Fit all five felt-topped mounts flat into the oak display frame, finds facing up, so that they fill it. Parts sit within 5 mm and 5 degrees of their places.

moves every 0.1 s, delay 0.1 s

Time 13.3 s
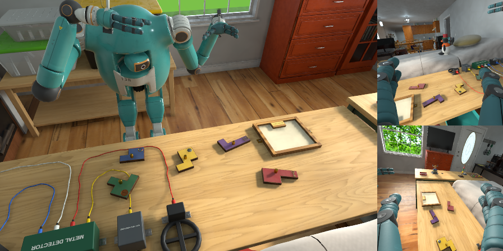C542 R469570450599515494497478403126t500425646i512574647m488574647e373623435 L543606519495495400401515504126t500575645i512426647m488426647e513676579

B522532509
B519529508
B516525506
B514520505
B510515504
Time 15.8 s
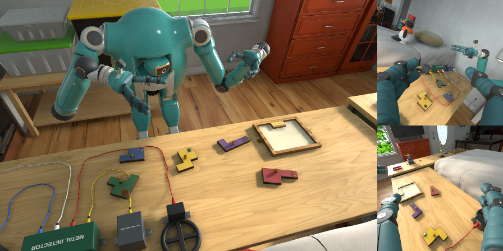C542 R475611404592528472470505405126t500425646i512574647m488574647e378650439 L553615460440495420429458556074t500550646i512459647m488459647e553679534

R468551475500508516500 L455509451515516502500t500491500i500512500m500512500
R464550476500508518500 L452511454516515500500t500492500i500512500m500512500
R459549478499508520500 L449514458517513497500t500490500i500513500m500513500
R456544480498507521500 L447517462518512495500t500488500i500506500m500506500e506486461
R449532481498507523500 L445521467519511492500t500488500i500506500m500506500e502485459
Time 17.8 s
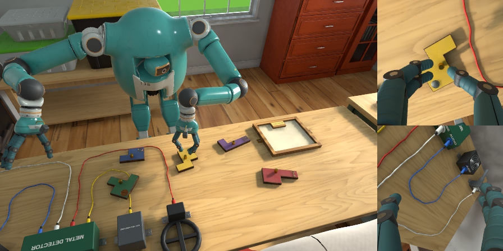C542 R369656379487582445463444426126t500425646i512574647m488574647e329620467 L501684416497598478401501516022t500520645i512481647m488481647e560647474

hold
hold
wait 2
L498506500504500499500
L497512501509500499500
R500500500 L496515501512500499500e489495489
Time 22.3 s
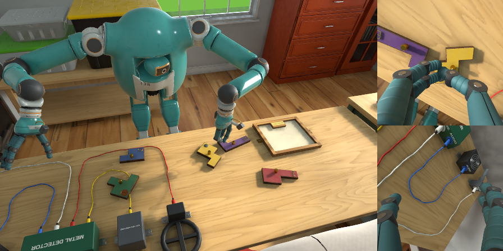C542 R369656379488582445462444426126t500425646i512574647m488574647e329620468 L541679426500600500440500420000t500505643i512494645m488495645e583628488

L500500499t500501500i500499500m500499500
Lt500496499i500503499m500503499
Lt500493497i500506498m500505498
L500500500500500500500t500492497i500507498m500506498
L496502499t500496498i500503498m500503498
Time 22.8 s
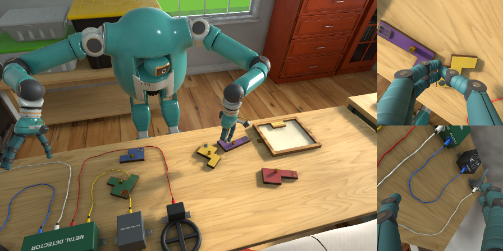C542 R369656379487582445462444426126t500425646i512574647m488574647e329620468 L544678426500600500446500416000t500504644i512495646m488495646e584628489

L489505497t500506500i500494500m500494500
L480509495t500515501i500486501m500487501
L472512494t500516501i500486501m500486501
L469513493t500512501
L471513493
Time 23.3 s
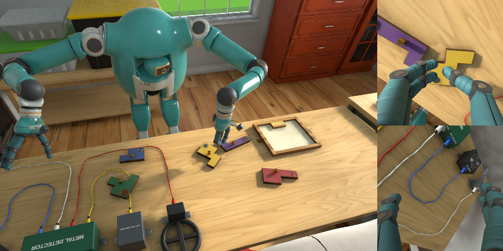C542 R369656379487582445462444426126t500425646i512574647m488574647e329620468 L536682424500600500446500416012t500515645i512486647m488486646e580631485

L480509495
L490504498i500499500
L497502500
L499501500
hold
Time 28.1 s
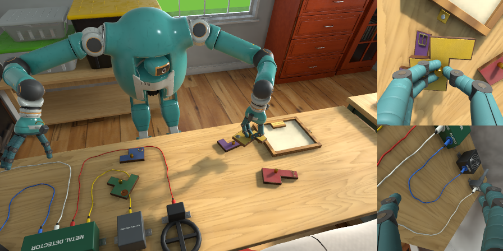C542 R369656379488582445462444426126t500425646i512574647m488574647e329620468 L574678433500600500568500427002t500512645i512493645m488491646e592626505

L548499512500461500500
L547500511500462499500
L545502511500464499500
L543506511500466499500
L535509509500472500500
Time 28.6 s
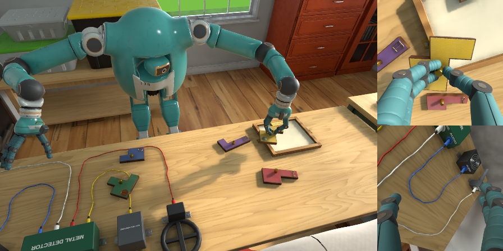C542 R369656379488582445462444426126t500425646i512574647m488574647e329620468 L600679438500600500599500489002t500512645i512493645m488491646e595622513

L527511507500478500500
L516510504500486499500
L507508501
L502505500
L500502500500500500500
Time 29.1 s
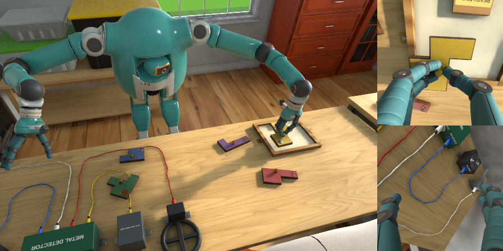C542 R369656379487582445462444426126t500425646i512574647m488574647e329620468 L612684441500600500597500524002t500512645i512493645m488491646e595623514

hold
hold
L500500500
L500502500499501501500
L500504500
L500505500499501501500
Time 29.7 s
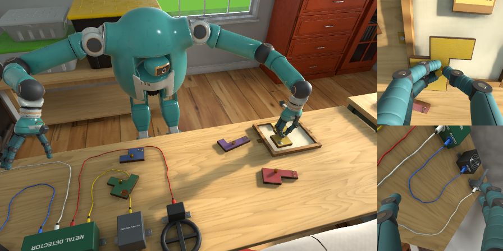C542 R369656379487582445462444426126t500425646i512574647m488574647e329620468 L612685441499600500597501524002t500512645i512493645m488491646e595624514

L500506500
L500506500499500501500
L500505500
L500505499
L500505499500501501500
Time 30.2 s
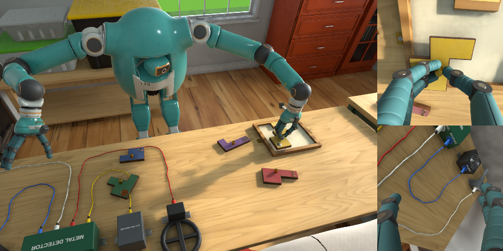C542 R369656379487582445462444426126t500425646i512574647m488574647e329620468 L612688441498600499597502523002t500512645i512493645m488491646e595625515

L500505500
L500505500
L500506500
L500506499
L499505499
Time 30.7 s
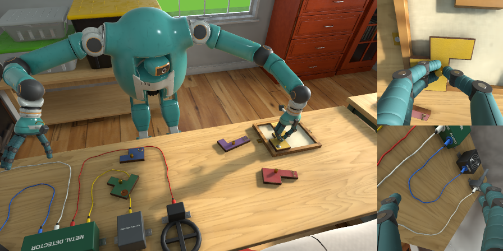C542 R369656379487582445462444426126t500425646i512574647m488574647e329620468 L612691441497600499597503522002t500512645i512493645m488491646e594627514

L499505498
L499506499
L500500500500500500500
hold
hold
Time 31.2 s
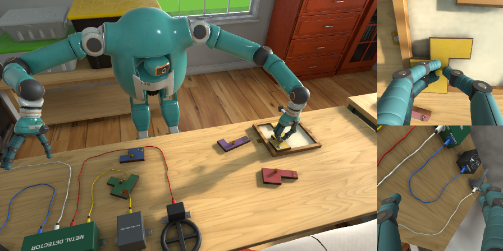C542 R369656379487582445462444426126t500425646i512574647m488574647e329620468 L612692440497600498597503522002t500512644i512493646m488492646e594627514

hold
hold
hold
L499499499
L499497499
L499493499
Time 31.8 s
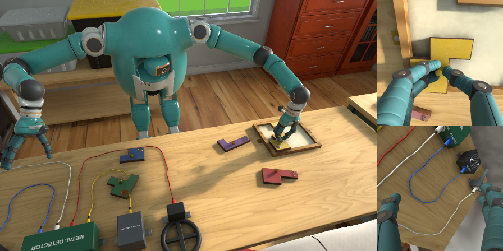C542 R369656379487582445462444426126t500425646i512574647m488574647e329620468 L612692440497600498597503522002t500512645i512493646m488492646e594627514

L500491500
L500491500
L500493500
hold
hold
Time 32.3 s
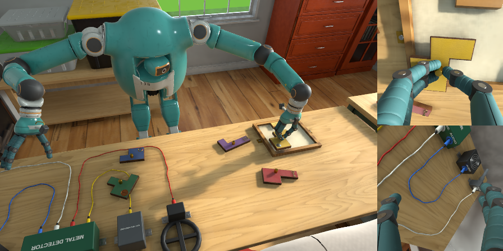C542 R369656379487582445462444426126t500425646i512574647m488574647e329620468 L612688440497600498597503522002t500512644i512493646m488491646e594626514

hold
L500500500501500501500
L501501500502500502500
L502502501502499502500
L502503501
L501504501501500501500
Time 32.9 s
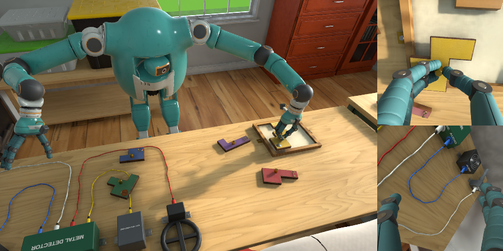C542 R369656379487582445462444426126t500425646i512574647m488574647e329620468 L612689440495600500597505523002t500512644i512493646m488491646e594626512

L500505500
L500505500500500500500
L500505499
L499505499
L499505498
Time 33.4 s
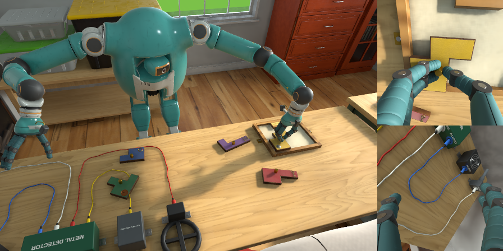C542 R369656379487582445462444426126t500425646i512574647m488574647e329620468 L612691440495600501597505523002t500512644i512493646m488491646e593627511

L499506498
L500500500
L500499500
hold
hold
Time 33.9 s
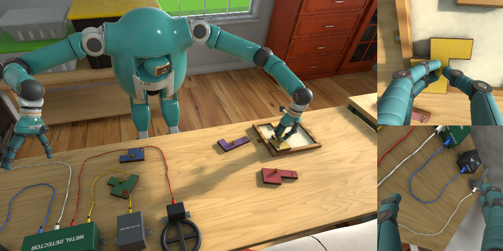C542 R369656379487582445462444426126t500425646i512574647m488574647e329620468 L612692440495600501597505523002t500512644i512493646m488492645e593628511

hold
hold
L500499499
L499497499
L499494500
L500492500
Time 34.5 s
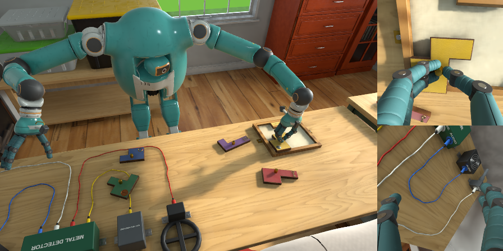C542 R369656379487582445462444426126t500425646i512574647m488574647e329620468 L612692440495600501597505523002t500512644i512493646m488492646e593627511

L500492500
L500493500
hold
hold
hold
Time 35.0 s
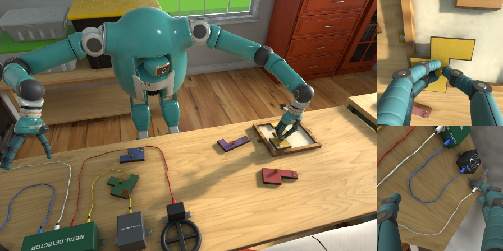C542 R369656379487582445462444426126t500425646i512574647m488574647e329620468 L612688440495600501597505523002t500512644i512493646m488491646e594626511

hold
L501501501502500501500
L502502502
L501503501502500501500
L501504501
L500505500
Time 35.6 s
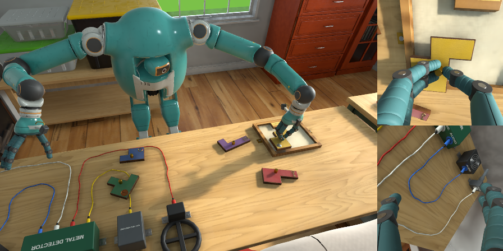C542 R369656379487582445462444426126t500425646i512574647m488574647e329620468 L612689440493600504597506523002t500512644i512493646m488491646e593626510

L500505500
L500505500
L499505499
L499506498
L499506498
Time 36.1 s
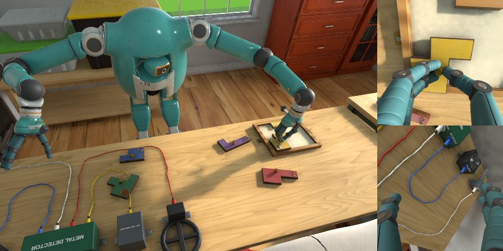C542 R369656379487582445462444426126t500425646i512574647m488574647e329620468 L612692440493600504597506523002t500512644i512493646m488492646e593627509

L500499500
L500499500
hold
hold
hold
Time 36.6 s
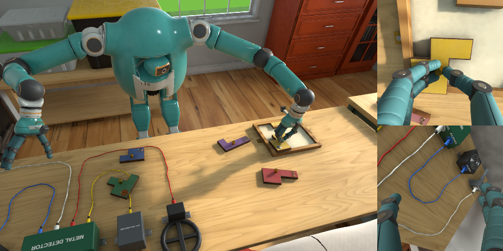C542 R369656379487582445462444426126t500425646i512574647m488574647e329620468 L612692440493600504597506523002t500512644i512493646m488492645e593627509

hold
L500499499
L500497499
L500494499
L500492500
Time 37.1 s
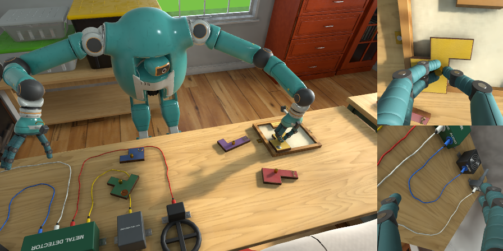C542 R369656379487582445462444426126t500425646i512574647m488574647e329620468 L612691440493600504597506523002t500512644i512493646m488492646e593627508

L500492500
L500493500
hold
hold
hold
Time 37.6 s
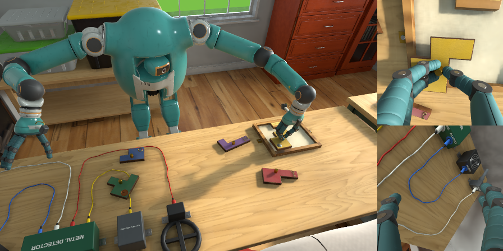C542 R369656379487582445462444426126t500425646i512574647m488574647e329620468 L612688440493600504597506523002t500512644i512493646m488492646e593626509

hold
L500501501501501501500
L501503502
L501503502501501501500
L501504502
L500504501
L500505500
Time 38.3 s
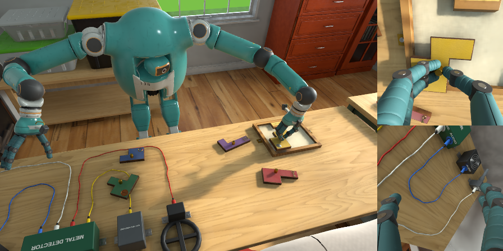C542 R369656379487582445462444426126t500425646i512574647m488574647e329620468 L612689440492600506597507522002t500512644i512493646m488492646e593626508

L500505499
L499505498
L499505498
L499506498
L500500500
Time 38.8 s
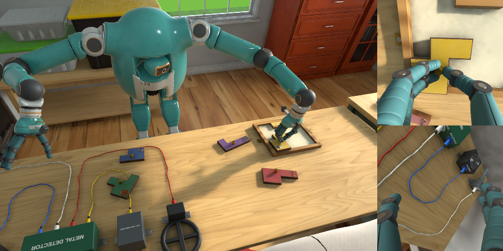C542 R369656379487582445462444426126t500425646i512574647m488574647e329620468 L612692440492600505597506522002t500512644i512492646m488492645e592627507

L500499500
hold
hold
hold
hold
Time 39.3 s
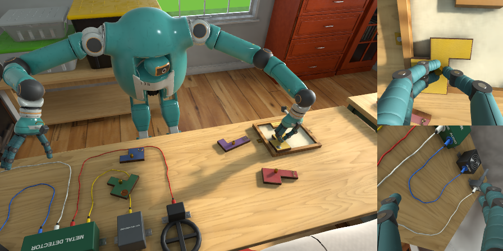C542 R369656379487582445462444426126t500425646i512574647m488574647e329620468 L612692440492600505597507522002t500512644i512492646m488492645e592627507

L499499499
L499497499
L500494500501500500500
L500492500
L500492500
L500493500
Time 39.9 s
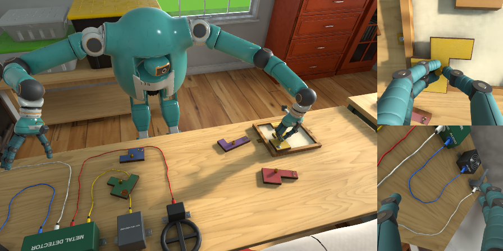C542 R369656379487582445462444426126t500425646i512574647m488574647e329620468 L612690440492599506597506522002t500512644i512493646m488492646e592626507

hold
hold
hold
hold
L501501501501500501500
L501502502
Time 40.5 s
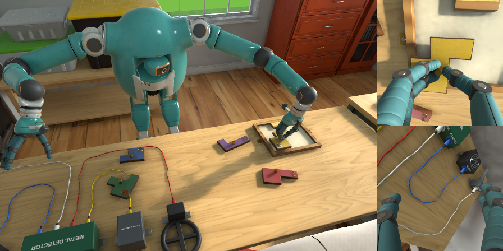C542 R369656379487582445462444426126t500425646i512574647m488574647e329620468 L612688440492599506597506522002t500512644i512493646m488492646e593626507

L501503502501501501500
L501504502
L500505500
L500506500
L499505499
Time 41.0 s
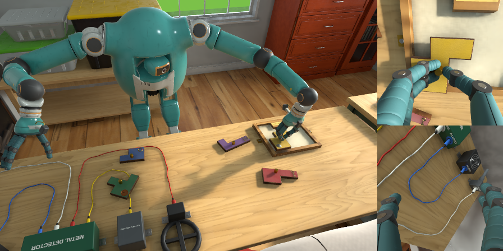C542 R369656379487582445462444426126t500425646i512574647m488574647e329620468 L613690440491599508597507521002t500512644i512493646m488492646e592626506

L499505499
L499505498
L499506498
L500499500
L500499500
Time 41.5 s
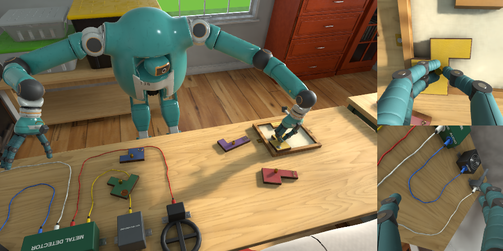C542 R369656379488582445462444426126t500425646i512574647m488574647e329620468 L612692440491599507597507521002t500512644i512492646m488492645e591627505

hold
hold
L500500500
hold
hold
L500498499
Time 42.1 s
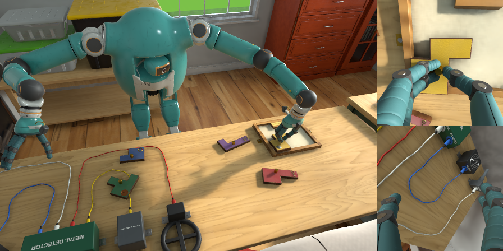C542 R369656379487582445462444426126t500425646i512574647m488574647e329620468 L612692440491599508597507521002t500512644i512492646m488492645e592627505

L500496499i500506498m500505499
L500494500
L500492500
L500492500
L499494500
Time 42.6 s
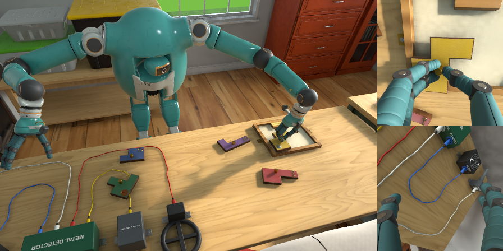C542 R369656379487582445462444426126t500425646i512574647m488574647e329620468 L612689440491599508597507521002t500512644i512492646m488492646e592626505

hold
L500499500
hold
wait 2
L501501501500501501500
L502502502500501502500
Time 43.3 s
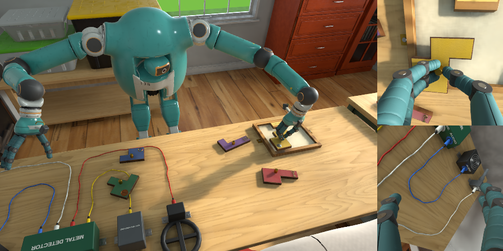C542 R369656379487582445462444426126t500425646i512574647m488574647e329620468 L612688440491599508597507521002t500512644i512492646m488492646e592626506

L502503501500501502500
L501504501500501502500
L500505500
L500505500
L500505500
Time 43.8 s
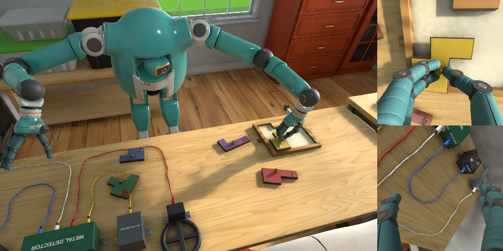C542 R369656379487582445462444426126t500425646i512574647m488574647e329620468 L613690440488599508598510519002t500512644i512492646m488492646e592626505

L500505499
L499505498
L499506498
L500500500
L500499500
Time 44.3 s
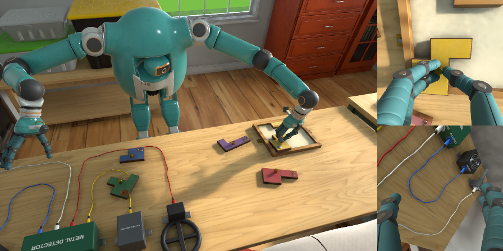C542 R369656379488582445462444426126t500425646i512574647m488574647e329620468 L612692440488599508598510520002t500512644i512492647m488493646e591627504

hold
hold
hold
hold
L500499499
L499497499
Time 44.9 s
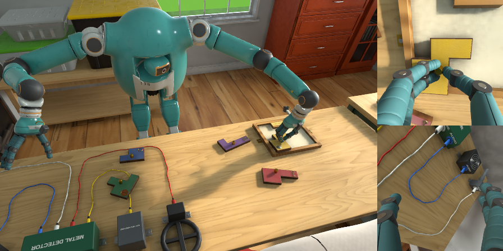C542 R369656379487582445462444426126t500425646i512574647m488574647e329620468 L612692440488599508598510519002t500512644i512492647m488493646e591627504

L499494500
L500492500
L500492500
L500494500
L500496500
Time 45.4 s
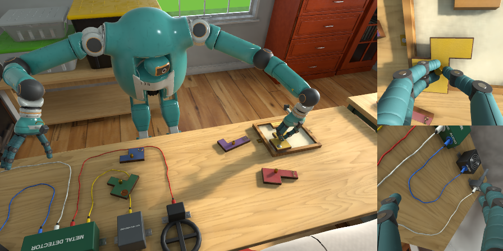C542 R369656379487582445462444426126t500425646i512574647m488574647e329620468 L612689439488599508598510520002t500512644i512492647m488493646e592626504

hold
L500500500
hold
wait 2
L500500500501500500500
L501502501501501501500
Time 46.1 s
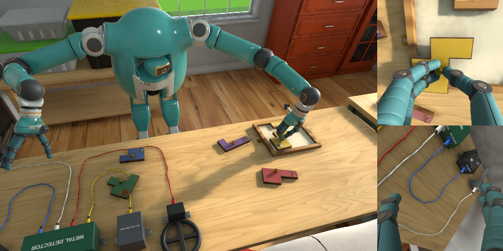C542 R369656379487582445462444426126t500425646i512574647m488574647e329620468 L612688439488599508598510520002t500512644i512492647m488493646e592626504

L501503502501501501500
L500503502501501501500
L500503501
L500505500
L501506500501500500500
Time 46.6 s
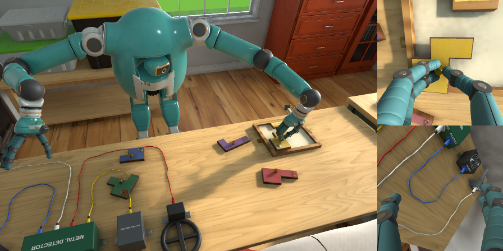C542 R369656379487582445462444426126t500425646i512574647m488574647e329620468 L613690440487599510598511518002t500512644i512492647m488493646e591626503

L500505500
L499505499
L499506498
L499507498
L500499499
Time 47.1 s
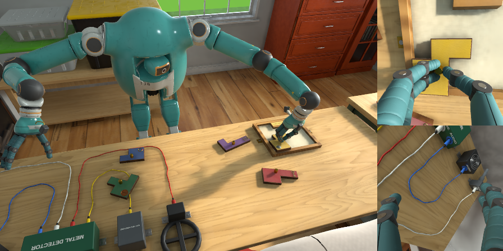C542 R369656379488582445462444426126t500425646i512574647m488574647e329620468 L612692440487599511598511518002t500512644i512492647m488493645e590627502

hold
hold
hold
hold
hold
L499499499
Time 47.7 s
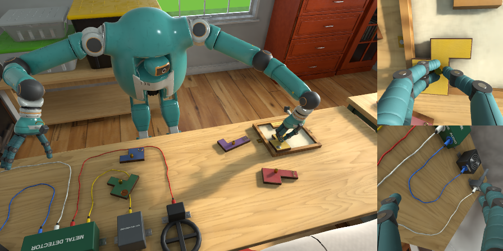C542 R369656379487582445462444426126t500425646i512574647m488574647e329620468 L612691440487599511598511518002t500512644i512492647m488493646e590627502

L499497499
L500494500
L500492500
L500492500
L500495500
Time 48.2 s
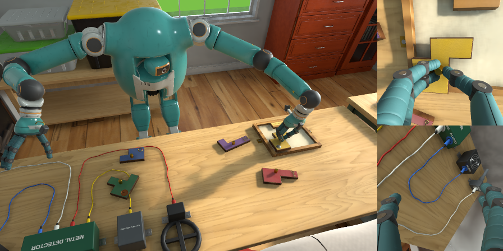C542 R369656379487582445462444426126t500425646i512574647m488574647e329620468 L612689439487599511598511518002t500512644i512492647m488493646e591626502

L500497500
hold
hold
hold
L500500501
L500501503
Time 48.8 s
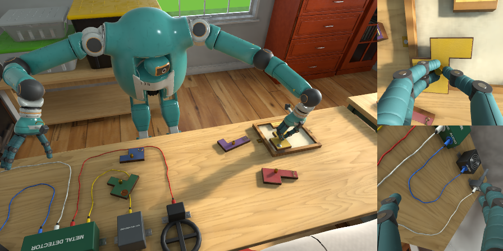C542 R369656379487582445462444426126t500425646i512574647m488574647e329620468 L612688439487599511598511518002t500512644i512492647m488493646e591625502

L500501505501501501500
L500501506
L500502505501501501500
L500503504
L500505502
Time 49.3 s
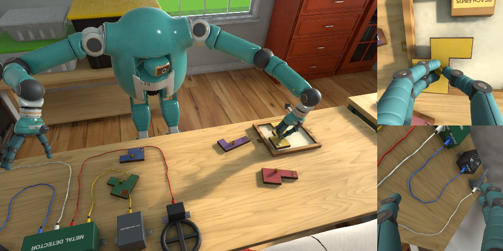C542 R369656379487582445462444426126t500425646i512574647m488574647e329620468 L612689442486598513598512517002t500512644i512492647m488493646e591626503

L500506501
L500506500
L499505499
L499505498
L499505498
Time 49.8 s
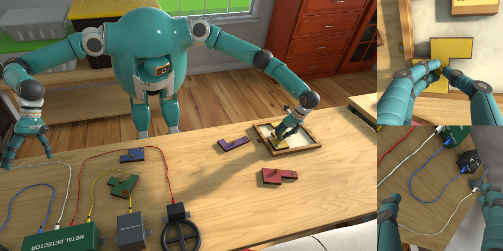C542 R369656379487582445462444426126t500425646i512574647m488574647e329620468 L612692442486598513598512517002t500512644i512492647m488493646e591627503

L499505498
L499505499
L500504500
L500500500
hold
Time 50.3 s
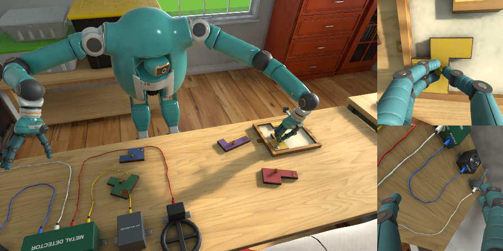C542 R369656379487582445462444426126t500425646i512574647m488574647e329620468 L612694442486598513598512517002t500511644i512492647m488493646e590628502

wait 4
Li500505497m500504498
L500499500t500499499i500500498m500499499
Lt500506501i500492500m500491501
L500498500t500509501i500489500m500488501
L500496500t500509502i500489501m500488501
